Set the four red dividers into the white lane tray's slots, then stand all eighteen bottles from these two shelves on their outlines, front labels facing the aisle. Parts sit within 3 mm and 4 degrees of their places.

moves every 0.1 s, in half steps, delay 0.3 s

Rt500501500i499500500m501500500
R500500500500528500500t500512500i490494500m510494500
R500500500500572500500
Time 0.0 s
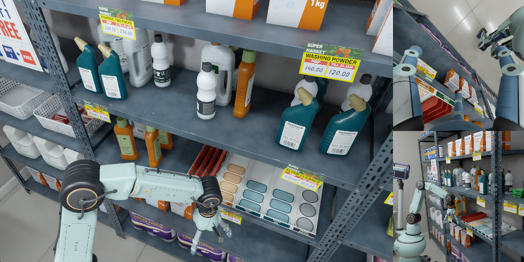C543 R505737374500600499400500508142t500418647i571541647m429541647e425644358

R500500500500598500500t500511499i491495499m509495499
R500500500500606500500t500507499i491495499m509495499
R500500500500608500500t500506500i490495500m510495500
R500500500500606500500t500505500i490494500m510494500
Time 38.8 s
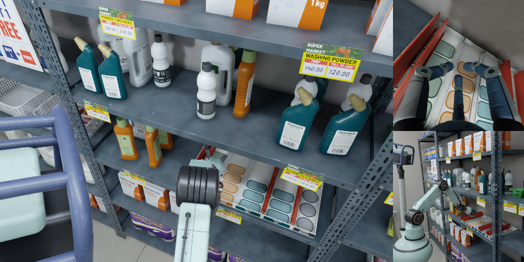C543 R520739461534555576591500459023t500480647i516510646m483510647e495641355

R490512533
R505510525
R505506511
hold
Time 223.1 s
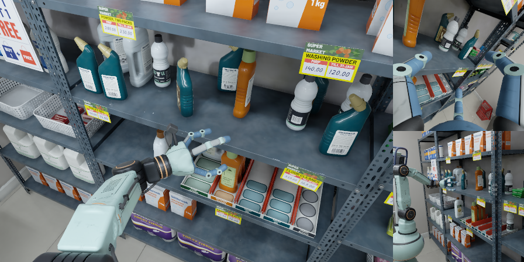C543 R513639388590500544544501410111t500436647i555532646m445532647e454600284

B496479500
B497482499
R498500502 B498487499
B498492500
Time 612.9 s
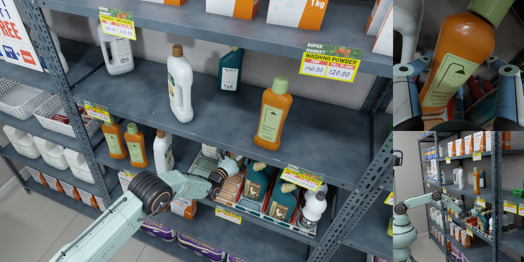C543 R546729466562498578578502438090t500442647i542527647m457527647e462671372

R498498498
hold
R498496500
hold
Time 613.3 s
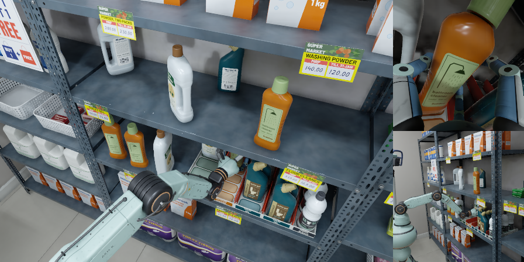C543 R546729465562498578578502438090t500442647i542527647m457527647e462671372

hold
Rt500486499i514508500m488507500
Rt500482498i519511498m483510499
Rt500479496i520511497m480512497
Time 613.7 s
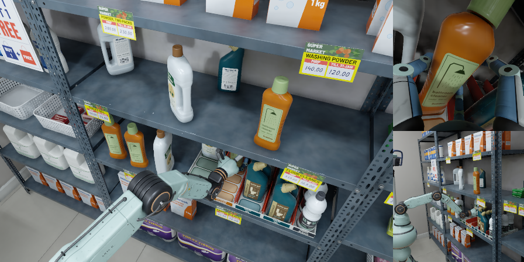C543 R546729465562498578578502438090t500442647i542527647m457527647e462671372

R500504498t500484496i517510496m484510496
Rt500493500i508503500m491504499
Rt500502502m496500501
Rt500507503i500498502m500498502
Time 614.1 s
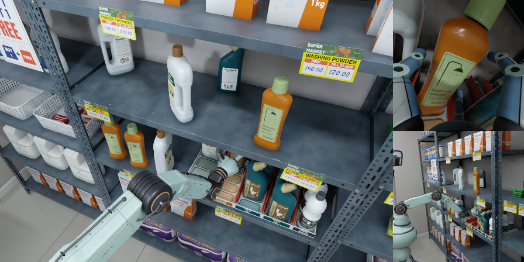C543 R546728465562498578578502438128t500423645i559537646m440537646e462671372

Rt500507501i499498501
Rt500505501
hold
hold
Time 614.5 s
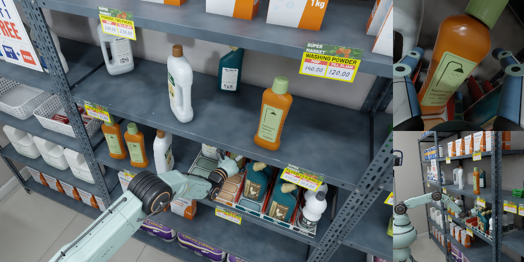C543 R546728465562498578578502438136t500424646i565539646m434538646e462671372

hold
hold
hold
hold
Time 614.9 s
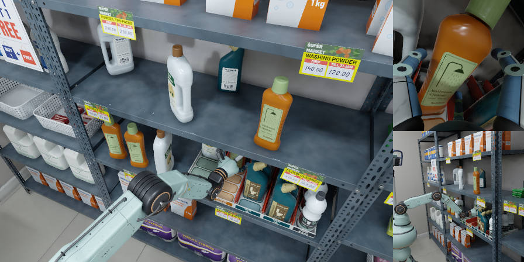C543 R546728465562498578578502438132t500427647i565538646m435538647e462671372

hold
hold
hold
hold
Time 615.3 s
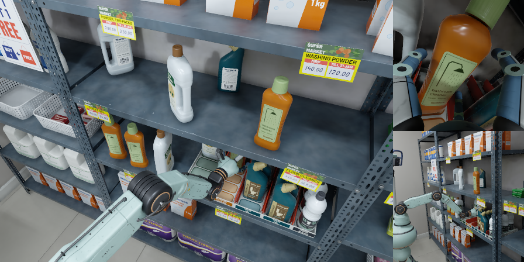C543 R546728465562498578578502438132t500427647i565538646m435538647e462671372

hold
hold
R502500502498494500500
R504502502498488502500
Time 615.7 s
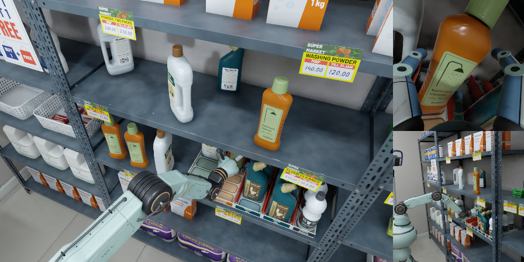C543 R546728465562498578578502438132t500427647i565538646m435538647e462671372

R506502503500482502500
R506502503498480502500
R506502503498482502500
R504500502500488502500
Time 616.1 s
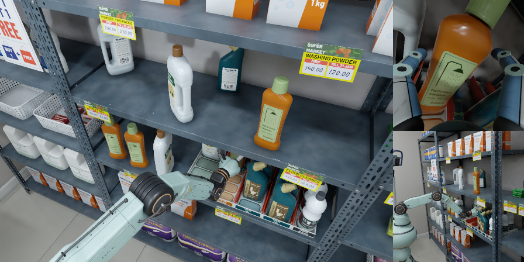C543 R547729466557499582582502443132t500427647i565538646m435538647e463671371

R502500502500494500500
hold
hold
hold
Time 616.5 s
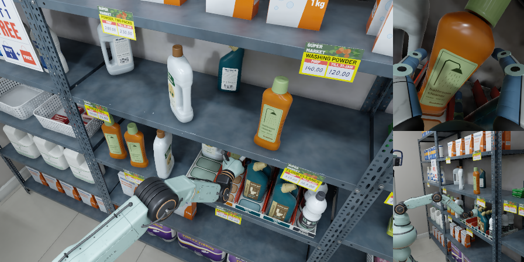C543 R547729466548501588588502452132t500427647i565538646m435538647e467674368

Rt500512501i488493501m510494501
Rt500515502i485491502m514492502
Rt500514501i485491502m513492502
Rt500512500i488493500m511493500
Rt500513500i489493499m509495499
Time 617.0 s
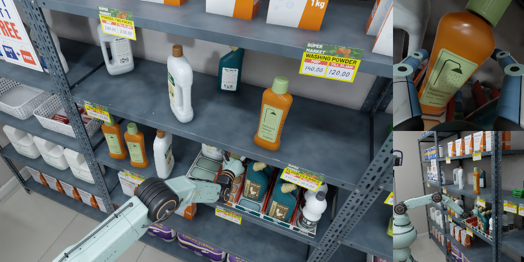C543 R547729466547501588588502453121t500433648i559535647m440535648e467674368

Rt500515500i489491499m509494499
Rt500518499i488488499m510492499
Rt500522498i487485498m511489498
Rt500525497i486483498m511487498
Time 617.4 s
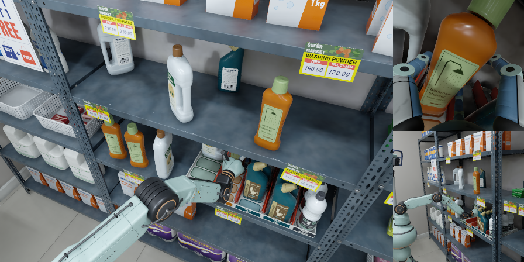C543 R547729467547500588588502453099t500440648i547530647m451530648e467674368

Rt500528497
hold
hold
hold
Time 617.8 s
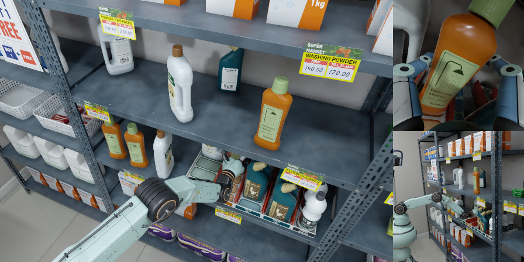C543 R547729467547500588588502453095t500442648i546529647m454529647e467674368

hold
R500502502
hold
hold
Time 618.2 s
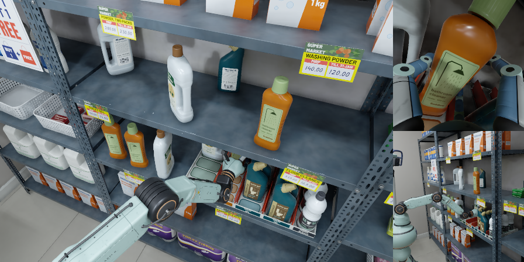C543 R547729466547500588588502453095t500443648i546530647m454530647e467674368

R500494500
R500490500
R500488500
R500490500
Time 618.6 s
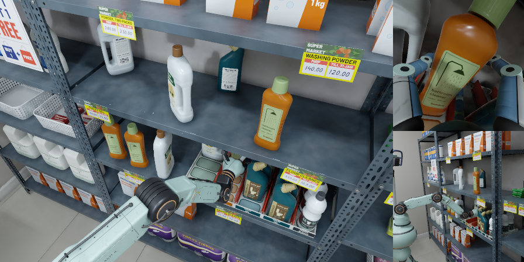C543 R547729466547500588588502453095t500444648i546530647m454530647e467674368

hold
hold
hold
hold
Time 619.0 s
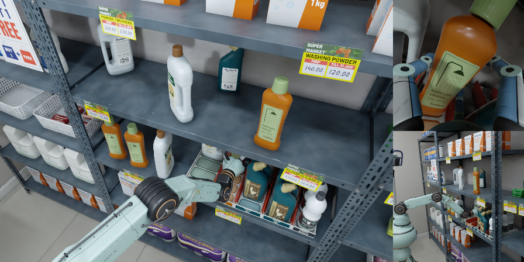C543 R547728467547501588588502453094t500444648i545530647m453530647e467673368

hold
R498496500500498500500
R496496500502498498500
R496498498502498498500
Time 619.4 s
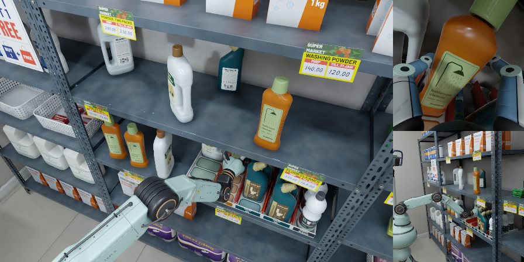C543 R547728467547501588588502453094t500444648i545530647m453530647e467673368

R494502497502496498500
R496500498502498498500
hold
R498498500
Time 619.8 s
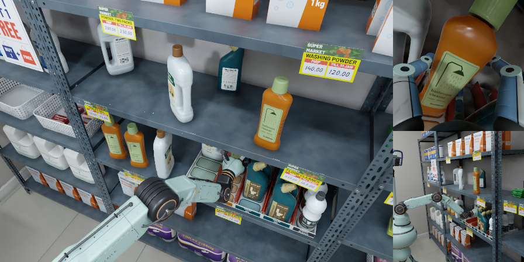C543 R547728467546499589589501454094t500444648i545530647m453530647e467673368

hold
hold
hold
hold
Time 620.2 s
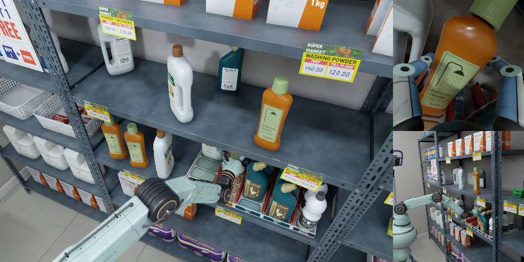C543 R546728466546498589589501454094t500444648i545530647m453530647e467674368

hold
R500500500
hold
hold
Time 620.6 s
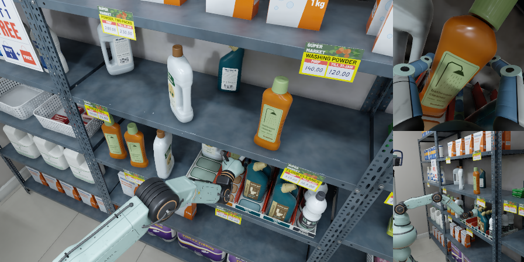C543 R546728466546498589589501454094t500444648i545530647m453530647e467674368

hold
hold
hold
R498498498
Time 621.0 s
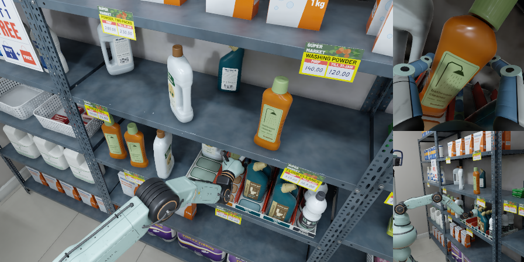C543 R546729467546498589589501454094t500444648i545530647m453530647e467674368

R498500498
R500500498
R500498498
hold
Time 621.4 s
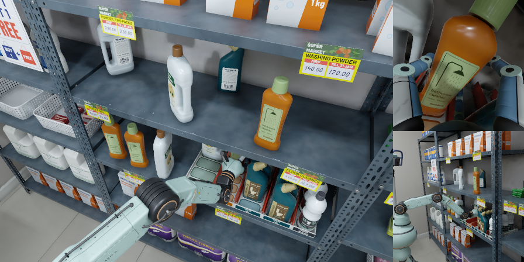C543 R546729466546498589589501454094t500444648i545530647m453530647e467674368

hold
hold
hold
hold
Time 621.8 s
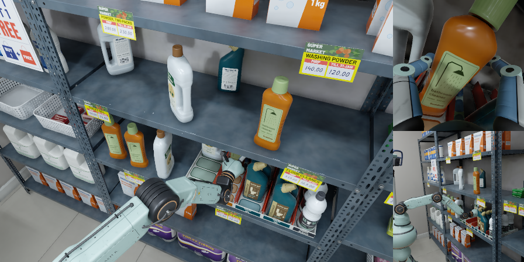C543 R546729466546498589589501454094t500444648i545530647m453530647e467674368

R498496498
hold
hold
hold
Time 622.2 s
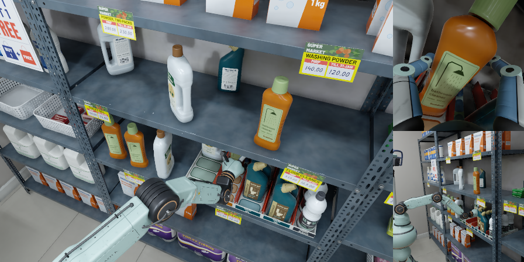C543 R546729466546498589589501454094t500444648i545530647m453530647e467674368

R500498500
R500500500
hold
hold
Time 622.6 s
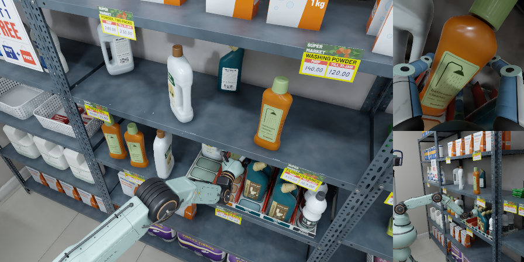C543 R546729466546498589589501454094t500444648i545530647m453530647e467674367

hold
hold
hold
Rt500485499i512507500m488507500
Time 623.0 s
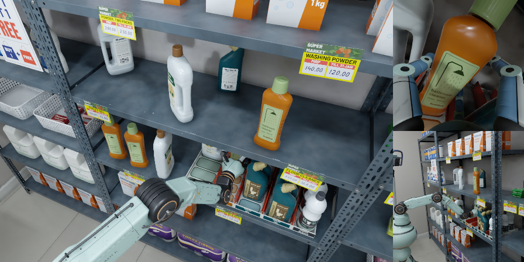C543 R546729466546498589589501454094t500444648i545530647m453530647e467674368

Rt500480497i517510498m484509498
Rt500476495i520511496m481511496
R498502500t500484496i518510495m486508497
Rt500494500i508503499m495502500
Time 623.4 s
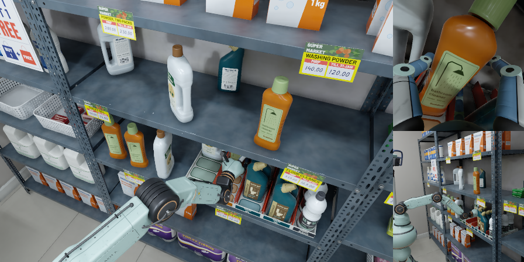C543 R546729466546498589589501454102t500439648i548532648m450532647e467674368

R500502500t500502502i501497502m501498502
Rt500507503i496494503m503496502
Rt500507502
hold
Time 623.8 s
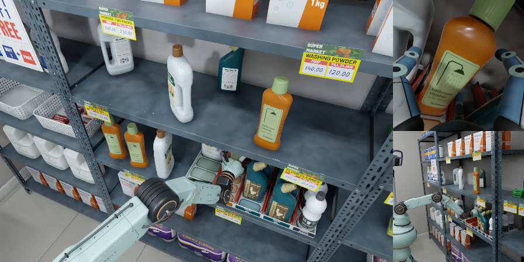C543 R546729466546498589589501454142t500419644i567543644m434541645e467674368

hold
Rm501499500
hold
hold
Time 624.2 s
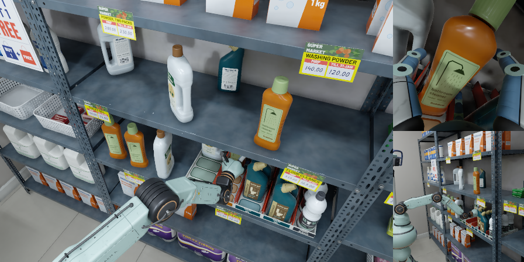C543 R546729466546498589589501454131t500427647i563537647m436537646e467674368

hold
hold
hold
hold
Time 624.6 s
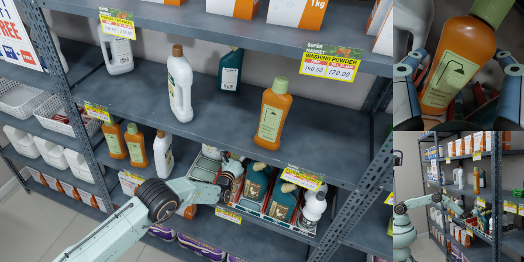C543 R546729466546498589589501454130t500427647i563537647m437536646e467674368

hold
R496500479
R489500457
R478498447
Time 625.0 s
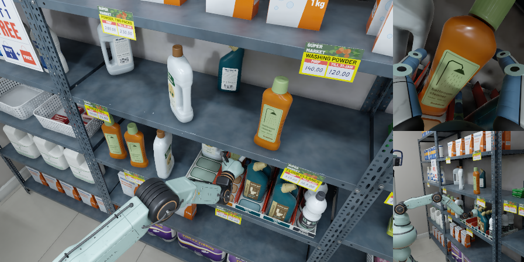C543 R546729466546498589589501454130t500427647i563537647m437536646e467674368

R465498448
R447498452500498500500
R426498458500496500500
R411498464500494500500
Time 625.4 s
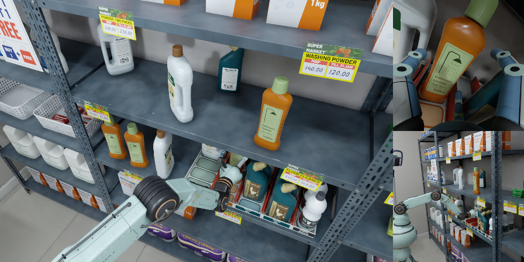C543 R542729457546498589589501454130t500427647i563537647m437536646e467668365

R405498469500494500500
R404498475500494500500
R408498480500494500500
R415498483
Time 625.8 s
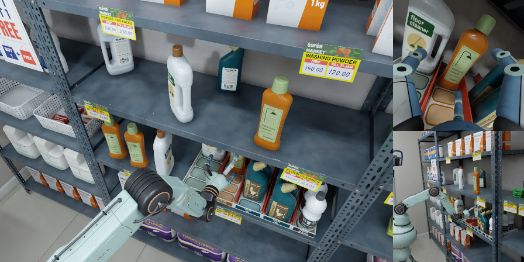C543 R525729448543499590590501457130t500427647i563537647m437536646e464657363

R417500485500496500500
R411502482502494500500
R403502481500494500500
R401502483500494500500
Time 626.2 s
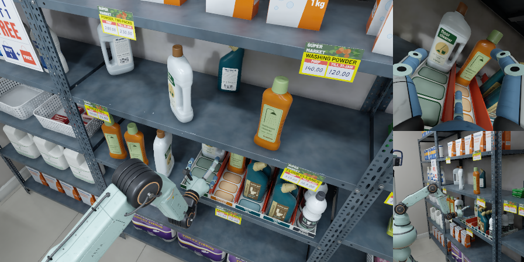C543 R505728443540499592592501460130t500427647i563537647m437536646e457650365

R399502487500494500500
R402502493500494500500
R403502499
R403504505500496500500
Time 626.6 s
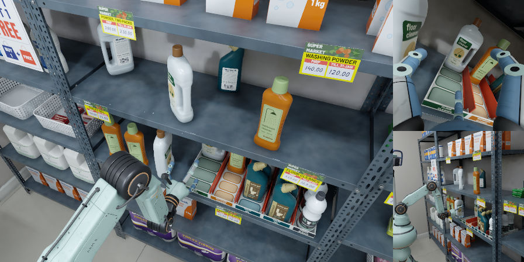C543 R484729439536499593593502464130t500427647i563537647m437536646e450646368

R400504511
R398502515502496500500
R400502517
R400504517500496500500
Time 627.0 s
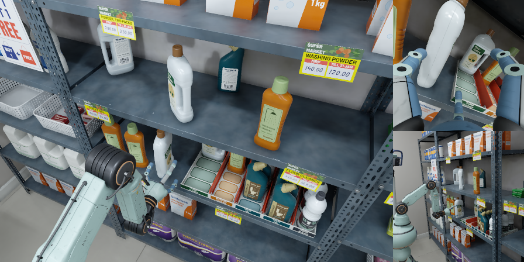C543 R462730440534499594594502466130t500427647i563537647m437536646e439644374

R399504521
R406504528500498500500
R418502531500496500500
R442502532
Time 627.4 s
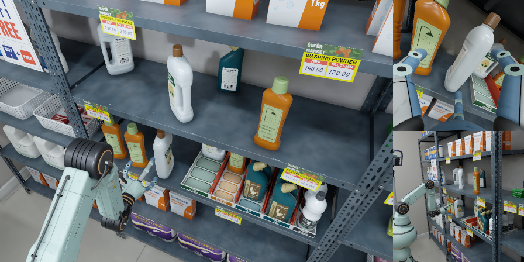C543 R439730444531499595595502469130t500427647i563537647m437536646e422645382

R467500529498498502500
R486500519
hold
hold
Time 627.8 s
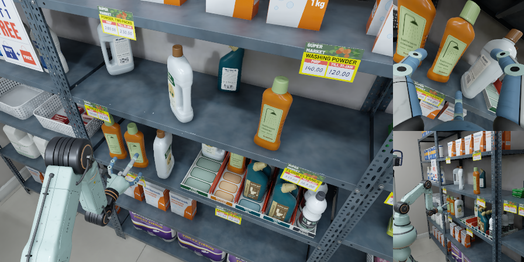C543 R424731451530499596595503470130t500427647i563537647m437536646e408645385

hold
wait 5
R502500502
hold
hold
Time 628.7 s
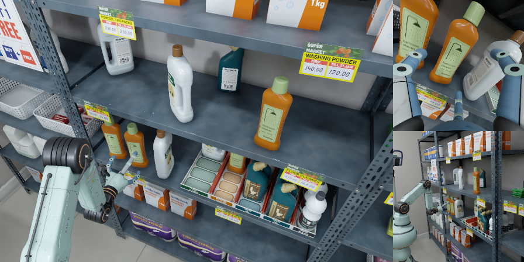C543 R423731452529500596596503471130t500427647i563537647m437536646e406645385

hold
R508500521
R517498544500502500500
R522498559
R523498565
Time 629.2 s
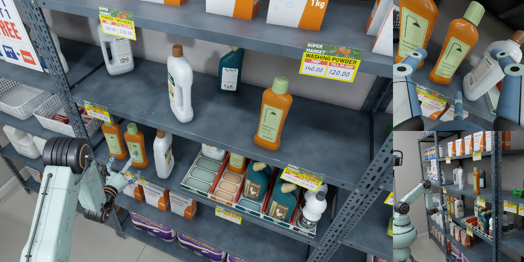C543 R423731452529500596596503471130t500427647i563537647m437536646e406645385

R521498563500500502500
R518500554
R515500546
R512500538
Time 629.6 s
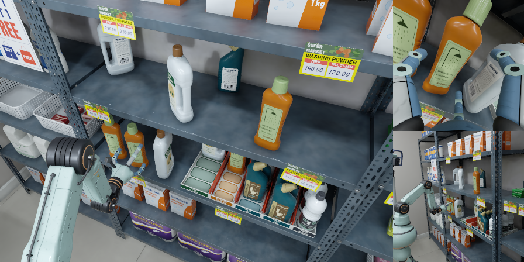C543 R427730464530500595595503470130t500427647i563537647m437536646e409646386

R506500521
R501500506
hold
hold
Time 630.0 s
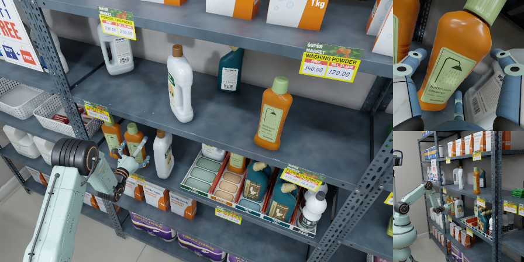C543 R431730475530500595595503470130t500427647i563537647m437536646e410649387

Rt500513502i488492502m515491502
Rt500515502i485491502m516491502
Rt500514501i486492501m515491501
Rt500512500i490494499m510494499
Rt500512499i491495498m509494498
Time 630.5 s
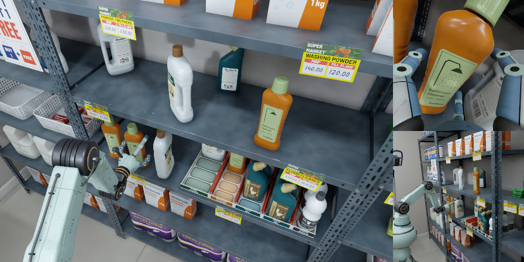C543 R431730476530500595595503470125t500429647i561536647m440535647e411649387

Rt500515499i490493498m510493498
Rt500519499i489490498m511490498
Rt500525498i487487498m512487498
Rt500529497i486483497m513483497
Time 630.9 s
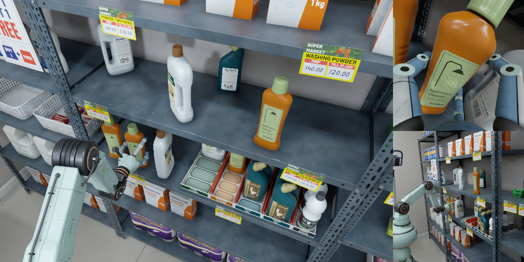C543 R431730476530500595595503470097t500440648i547529647m454528647e410649387

Rt500532496i485480497m514480497
hold
hold
R500498500
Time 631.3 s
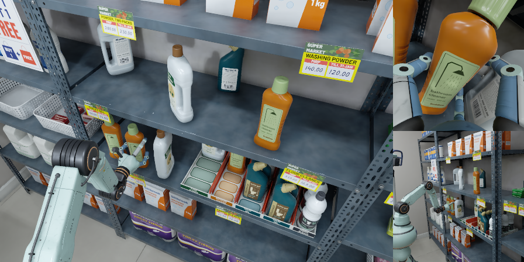C543 R431730476530500595595503470092t500442647i544528646m456528646e410649387

R500494500
R498490500500500498500
R498486500
R498482500500500498500t500515498i499493500m503494500
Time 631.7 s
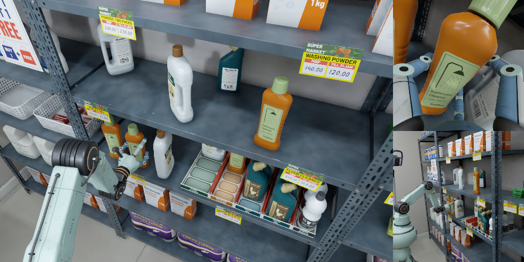C543 R431730476530500595595503470091t500443647i544528646m457528646e410649387

R498482500500500498500t500522496i498490500m505492500
R498486498t500527496i497486500m507488500
Rt500532494i496481499m510484499
R500496500t500534494i493478499m512479498
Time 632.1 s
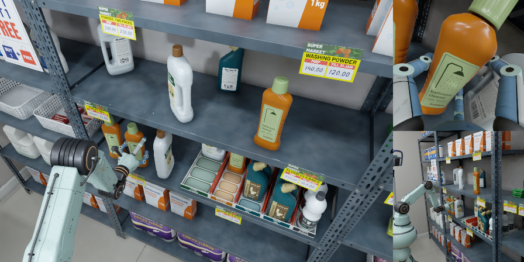C543 R431728476530500595595502470091t500443647i543529646m456528646e410647386

Ri490476498m512476497
hold
hold
R507494477500502500500
